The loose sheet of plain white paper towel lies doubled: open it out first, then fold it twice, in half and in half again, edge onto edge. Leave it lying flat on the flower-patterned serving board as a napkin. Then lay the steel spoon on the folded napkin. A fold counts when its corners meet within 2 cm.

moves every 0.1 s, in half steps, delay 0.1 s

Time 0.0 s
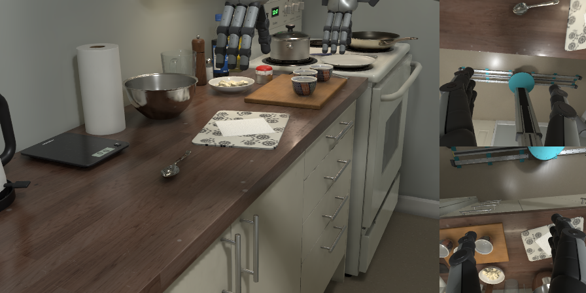C520 R583562620500600500453500412126t500425645i523574647m500574647r477574647e665516630 L513544494500600500547500588126t500576645i523426647m500426647r477426647e523497412

hold
B500495501
B500482504
B500466509
B500454512
B499449512
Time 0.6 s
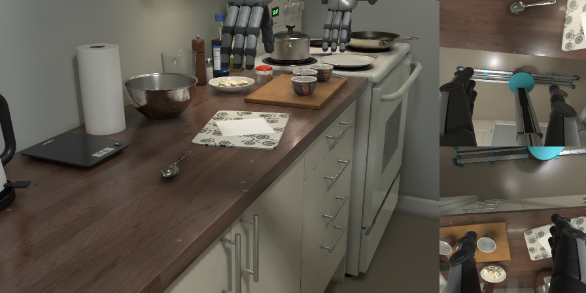C520 R585562626500600501455501411126t500425645i523574647m500574647r477574647e666515636 L516544499500600501545499589126t500576645i523426647m500426647r477426647e528497417

B499451512
B499460510
B499475507
hold
hold
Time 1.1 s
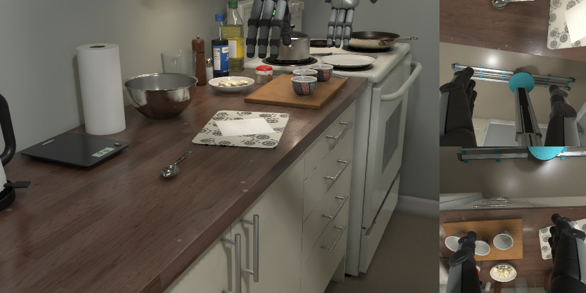C520 R590563644500600499458499409126t500425645i523574647m500574647r477574647e671516657 L527544514500600500542501591126t500576645i523426647m500426647r477426647e541497432

hold
hold
hold
hold
hold
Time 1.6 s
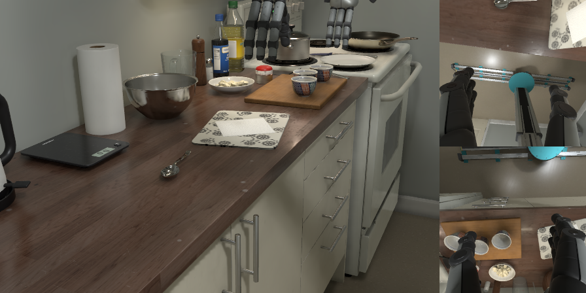C520 R590562643500600500458500409126t500425645i523574647m500574647r477574647e670516656 L526544513500600500542500591126t500576645i523426647m500426647r477426647e541497432

hold
hold
hold
Ri500501500r500501500
Ri500507497r500507497
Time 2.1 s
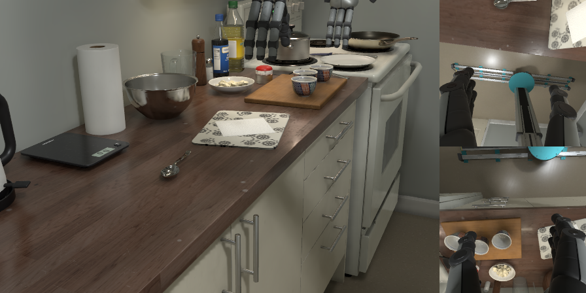C520 R589562642500600500458500409126t500425645i523574647m500574647r477574647e671516656 L526544513500600500542500591126t500576645i523426647m500426647r477426647e541497432

Ri500516492r500516492
Ri500518490r500518490
Ri500520487r500520487
Ri500515490r500515490
Ri500510492r500510492
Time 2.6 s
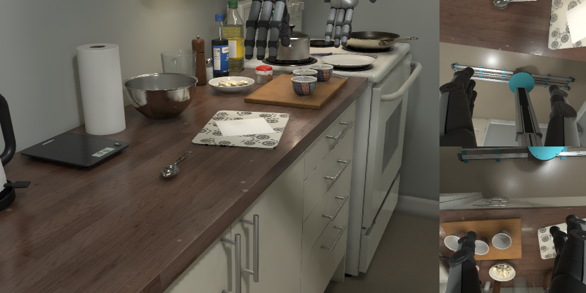C520 R589562643500600500458500409126t500424645i523595635m500574647r477595635e671516656 L526544513500600500542500591126t500576645i523426647m500426647r477426647e541497432

Ri500506495r500506495
hold
R497502499t500504500m500496500 L500502504t500496500i500504500m500504500r500504500
R487506495t500510500m500491500 L498510520504496500500t500490500i500510500m500510500r500510500
R476512490500502500500t500512500m500489500 L497518538507492501500t500488500i500512500m500512500r500512500
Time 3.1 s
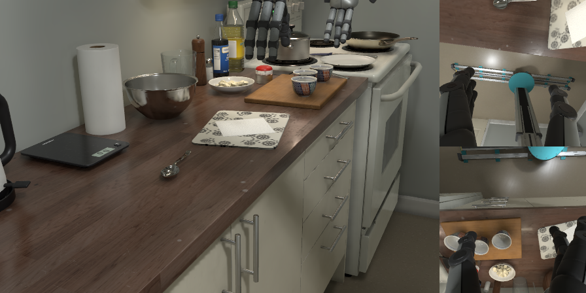C520 R589563642500600500458500409126t500426645i523603629m500571647r477603629e670516656 L526544514500600500542500591126t500574645i523428647m500428647r477428647e541497432

R467518488500504500500t500511500m500489500 L493522551509490501500t500490500i500511500m500511500r500511500
R460520487t500508499m500489499 L492526560512488502500t500492500i500511500m500511500r500511500
R457520485498502501500t500507499m500489499 L495532565512486502500t500493500i500511500m500511500r500511500
R455522482498504501500t500506500m500489500 L494534570513486501500t500494500i500511500m500511500r500511500
R455524482t500506500m500488500 L492536575515486500500t500494500i500511500m500511500r500511500
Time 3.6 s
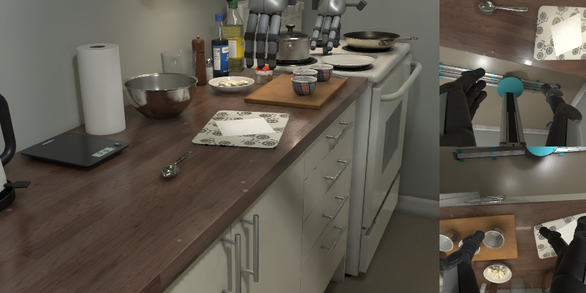C520 R579568639500600499456499410095t500441645i523603629m500554646r477603629e661517655 L524552529499600509531491595096t500560646i523446647m500446647r477446647e539501441

R456524484501502502500t500507500m500487500 L492538579515484500500t500493500i500511500m500511500r500511500
R456522484501502502500t500508500m500488500 L491542582515482500500t500492499i500511500m500511500r500511500
R461518486500502500500t500509500m500488500 L493544586518482501500t500491499i500511500m500511500r500511500
R469516489t500509500m500488500 L491544588518482501500t500490500i500512500m500512500r500512500
R476512490t500509500m500488500 L491546588519482499500t500490500i500512500m500512500r500512500
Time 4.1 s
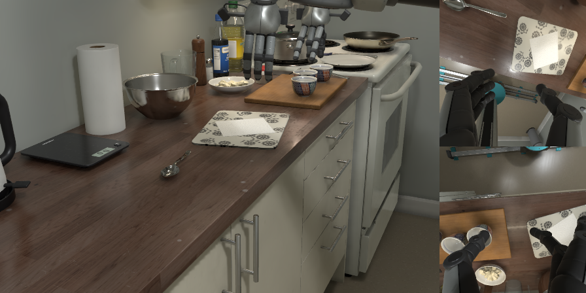C520 R568573634500600499454499411069t500450645i523603629m500536647r477603629e650519651 L522563552497597523516478596070t500550645i523462647m500462647r477462647e538508455

Rt500509500m500488500 L491550586519484499500t500489500i500506500m500506500r500506500
Rt500509500m500488500 L491552586517484499500t500490500i500506500m500506500r500506500
R500500500t500510500m500495500 L492552584516484497500t500489500
Rt500511500m500495500 L493552581516484497500t500488500
Rt500512500 L493554577516484497500t500498499i500502499m500502499r500502499
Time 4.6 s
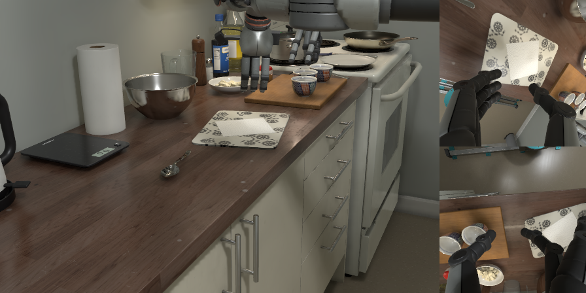C520 R565575633500600499454499411042t500462645i523603629m500522647r477603629e647520650 L519576575495593536501464593046t500536645i523473647m500473647r477473647e540519472

Rt500512500 L493554570516486497500t500490497i500507498m500507498r500507498
Rt500510500 L492552564514488498500t500496500i500501500m500501500r500501500
Rt500509497i500497503m500486495r500497503 L494552557513490499500t500494499i500502500m500502500r500502500
Rt500503499i500500501m500499500r500500501 L495552550512490497500t500501501i500497501m500497501r500497501
Rt500505499m500496499 L497552538510492498500t500499500
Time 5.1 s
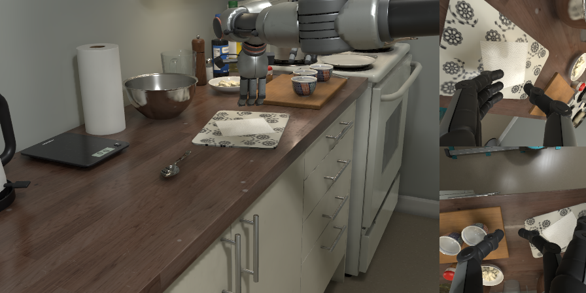C520 R565575633500600499454499411020t500476644i523602630m500514645r477602630e647520650 L517591593493588547489453587034t500528644i523476646m500476646r477476646e546531486

Rt500501501m500507502 L497548525
Rt500502501 L497540514i500499500m500499500r500499500
Ri500501499r500501499 L499522507
hold
hold
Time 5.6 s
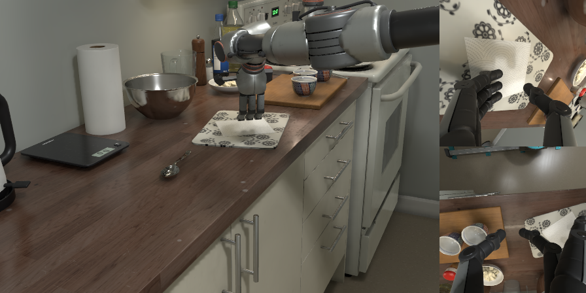C520 R565575633500600499454499411022t500479645i523601630m500519646r477601630e647520650 L517600599492587550486450585036t500528644i523474647m500474647r477474647e551539493

Ri500502498r500502498
L499504498
L497516499
L497524497
L499524498
L499520498
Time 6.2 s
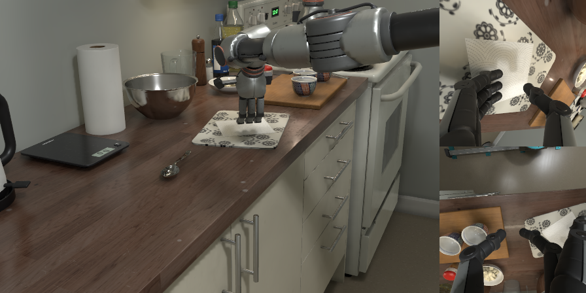C520 R565575633500600499454499411022t500479645i523601631m500519646r477601631e647520650 L516603598492587550487450585036t500528644i523474647m500474647r477474647e552540493

L500516500
L500514500
hold
hold
hold
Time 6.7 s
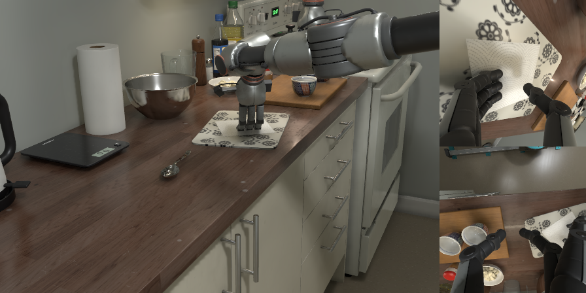C520 R565575633500600499454499411022t500479645i523601631m500519646r477601631e647520650 L516607598492586550487450585036t500528644i523474646m500474646r477474646e553543494

hold
L500502500
L500504500
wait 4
L499502498500502500500
L501504493500510500500m500499501r500499501
L503504486500518500500i500499501
L503504477500526500500i500498501m500498501r500498501
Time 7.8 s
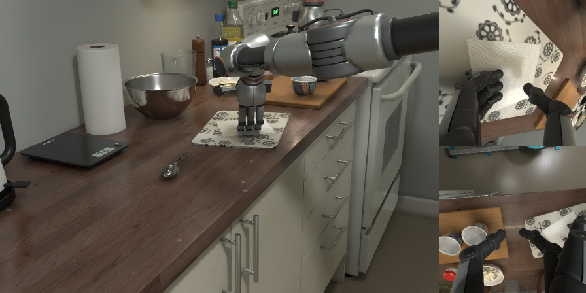C520 R566575633500600499454499411022t500479645i523601631m500519646r477601631e647520650 L517608597495587550491450586035t500528644i523475646m500475646r477475646e552543493

L505504472499532498500
L505504472499534498500r500497501
L505504472500534500500m500497500
L507504471500536500500i500497500m500496500r500496500
L507504471500536500500
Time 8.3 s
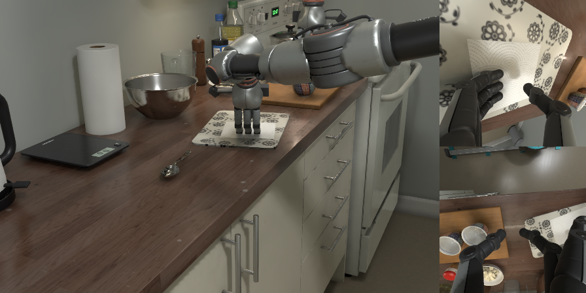C520 R566575633500600499454499411022t500479645i523601631m500519646r477601631e647520650 L519607590509587549516450585035t500528644i523475647m500475646r477476647e550545488

L507506471500534500500i500496501
L506506474499530498500i500497501r500496501
L504504479499524498500m500496501
L503504486500518500500i500496501r500496501
hold
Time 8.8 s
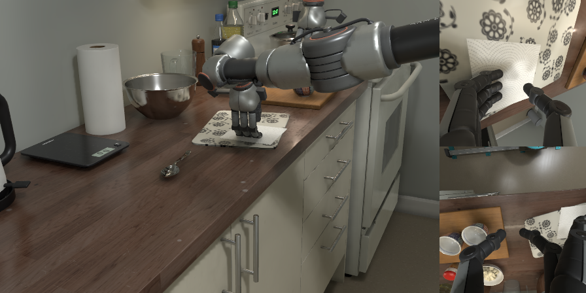C520 R566575633500600499454499411022t500479645i523601631m500519646r477601631e647520650 L521607583522587545538450578036t500528644i523475647m500474646r477474646e550547486

L498506496
Lm500497501
Lr500496501
L499504498
L499494498
L498482496497498499500m500497501
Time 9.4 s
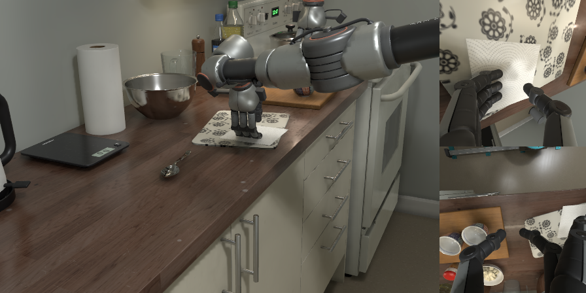C520 R566575633500600499454499411022t500479645i523601631m500519646r477601631e647520650 L521607583523587544540450577037t500528644i523474647m500474647r477474647e550547486

L495468489495488498500i500499500m500499500r500499500
R496500495 L494460476490476498500i500502500m500502500r500502500
R485502480 L492458460486468497500r500503499
R473504466 L488460444486462497500
R462508455 L481462430486456497500
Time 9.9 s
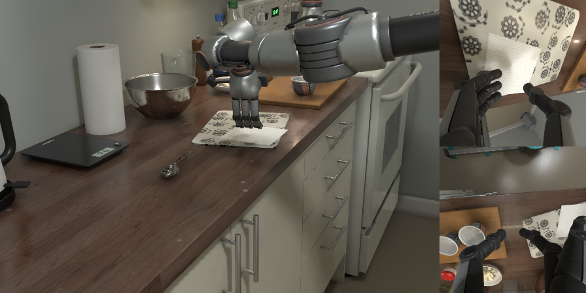C520 R563575631500600499454499411022t500479645i523601631m500519646r477601631e645520649 L519598576516590540523457587037t500528644i523473647m500473647r477473647e545541479

R456510447 L480464422485450495500
R451512440 L480468415486448497500
R448514437 L477468410487446499500
R444516433 L476470406487442499500
R442518429501500502500 L477472403489442500500
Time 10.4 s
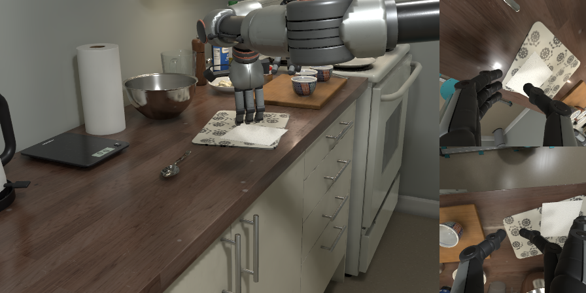C520 R550578615500600499454499411022t500479645i523601631m500519646r477601631e631521641 L513589553499594533478468592036t500528644i523474647m500474647r477474646e537530457

R439520428 L476476402492442501500
R439522426 L474476402494444502500
R438526424 L475478404495446504500
R439528426 L477478408498448505500
R440530430 L478482412500452504500
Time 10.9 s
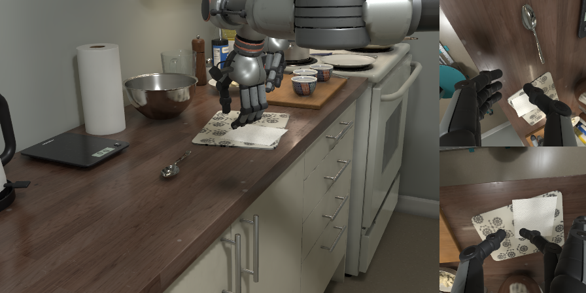C520 R534584595500600499454500411022t500479645i523601631m500519646r477601631e614524625 L506583526481595523435470570036t500528644i523474647m500474647r477474646e537520435

R444532433 L480484417500458504500e513480438
R448536437 L482486425502466504500e515482442
R453540444 L483488433502474504500e515486448
R461542453 L484490442501486502500
R469546463 L488492455
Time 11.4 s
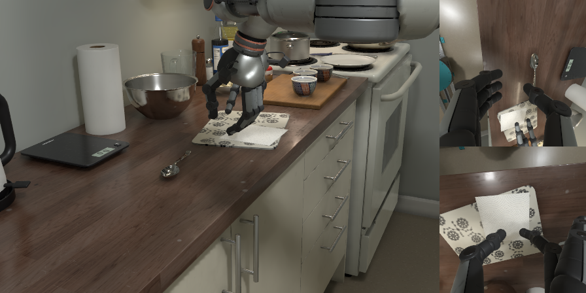C520 R519594578500600499454499411022t500479645i523601631m500519646r477601631e600529603 L501579505470594516417466545036t500528644i523474647m500474647r477474646e541515418

R479546476499502503500 L493496477
R488540488 L498500496498500501500
R495522498 L501500502
hold
hold
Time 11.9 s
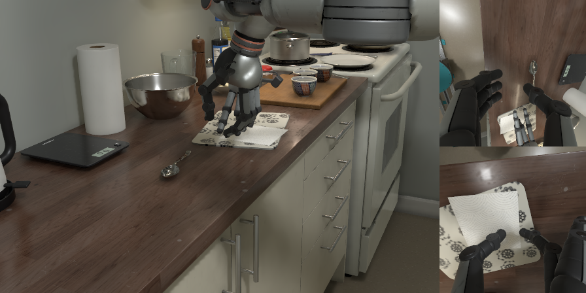C520 R515603573499600499453499412022t500479645i523601631m500519646r477601631e596534592 L500578501470594516417466544036t500528644i523474647m500474647r477474646e542515413

hold
R500518500504498498500
R498536501506498498500
R498536501
R498526501502498499500
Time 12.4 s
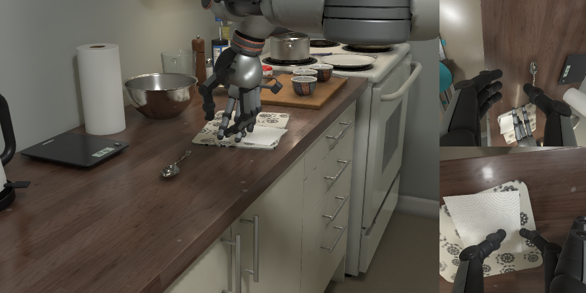C520 R515608573500600501454501411022t500479645i523601631m500519646r477601631e596536589 L500578501470594516417466544036t500528644i523474647m500474647r477474646e542515413

R499514503
R500504500502500499500
hold
Rt500499500
hold
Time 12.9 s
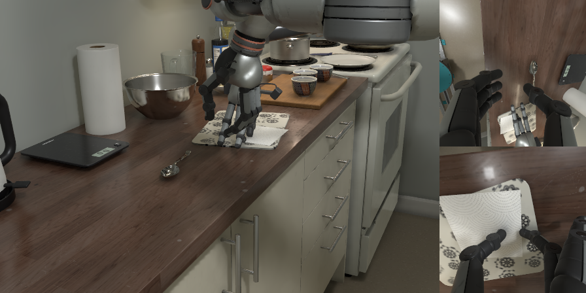C520 R515610574501600502454503411022t500479645i523601631m500519646r477601631e595538586 L500578501470594516417466544036t500528644i523474647m500474647r477474646e542515413

hold
hold
R500502500
hold
R500504500
hold
hold
Rm500501501
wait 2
R500504500498500501500
R500502500496500502500
R501502502496500502500t500501500i500501499m500498500r500501499
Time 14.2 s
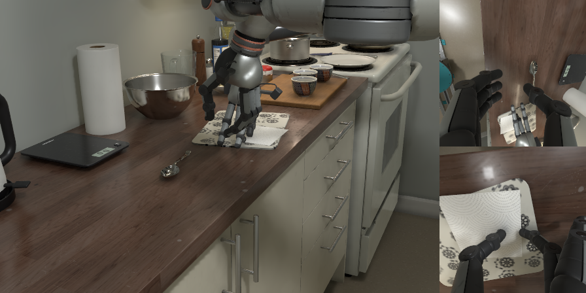C520 R515610574500600502454501411022t500479645i523601631m500519647r477601631e595538587 L500578501470594516417466544036t500528644i523474647m500474647r477474646e542515413

R502504504t500505499i500500499m500493498r500500499
R502504504t500508498i500497503m500487496r500497503
R502502504t500509497i500494505m500487495r500494505
R502502504498500501500i500493505r500493505
R502500506496500502500t500506498i500493505m500494498r500493505
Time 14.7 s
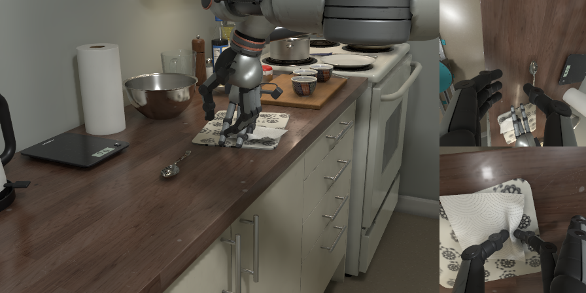C520 R516610574500600500454500411004t500486643i523597635m500507643r477597635e596538589 L500578501470594516417466544036t500528644i523474647m500474647r477474646e542515413

R502500506494500502500i500495504r500495504
R502500506493500503500t500503500i500494504r500494504
R502502506493500503500t500504500
R502502504493500503500i500497502m500496499r500497502
R502502506491500504500i500498501r500498501
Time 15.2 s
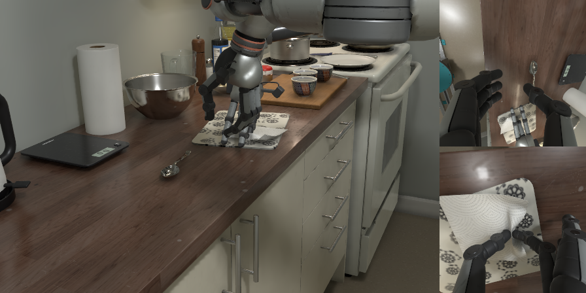C520 R516610576497600495454494411000t500489643i523587641m500506643r477587641e598539594 L500578501470594516417466544036t500528644i523474647m500474647r477474646e542515413

R504504505492500506500t500504499i500498501m500494499r500498501
R502504506493500505500m500494498
R502504504496500502500t500504499i500498501r500498501
Ri500498501m500493498r500498501
Ri500498501r500498501
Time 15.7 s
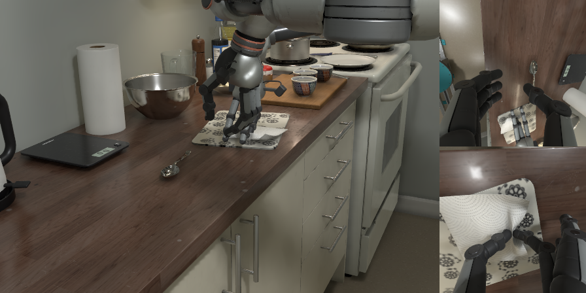C520 R517610576494599489455488412000t500489643i523585642m500507644r477585642e600540600 L500578501470594516417466544036t500528644i523474647m500474647r477474646e542515413

Ri500498501r500498501
Rt500505498i500498501m500492497r500498501
Ri500498501r500498501
Ri500498501r500498501
hold
R501500502
R500490500i500499500r500499500
R499480498
R499474498i500499500r500499500
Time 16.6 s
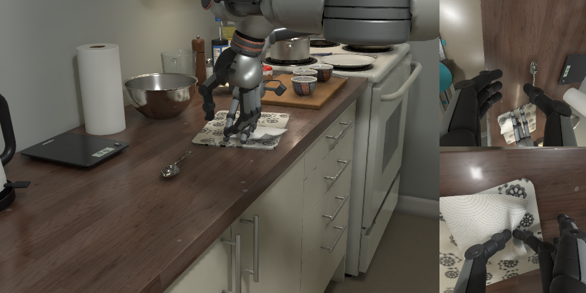C520 R517609576494599489454488412000t500489643i523581644m500507644r477581644e600540600 L500578501470594516417466544036t500528644i523474647m500474647r477474646e542515413

R499480498i500497501r500497501
hold
R499498498
hold
hold
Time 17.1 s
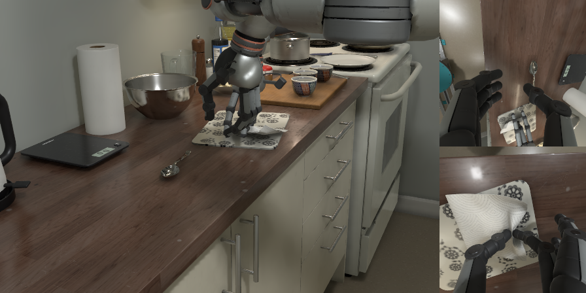C520 R516605576494599489454488412000t500489643i523578645m500507644r477578645e600538601 L500578501470594516417466544036t500528644i523474647m500474647r477474646e542515413

hold
R500510500507500495500
R499520503514500492500
R498522501516502491500
R498520501514502492500
